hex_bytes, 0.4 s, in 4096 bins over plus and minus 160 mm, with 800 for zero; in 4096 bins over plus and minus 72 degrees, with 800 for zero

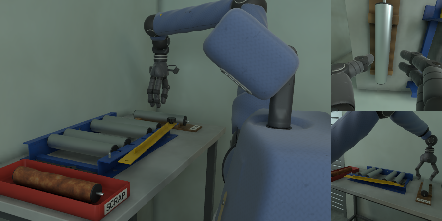R -19 304 1600, 0 100 -1, -41 0 -91, 58, tips 0 -41 176, 15 40 178, -15 40 178. Base. Camera 416, 1 21 98, 100 -3 0

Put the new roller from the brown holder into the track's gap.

7FB78980A8008008009D9800800800800800800800800800800800800
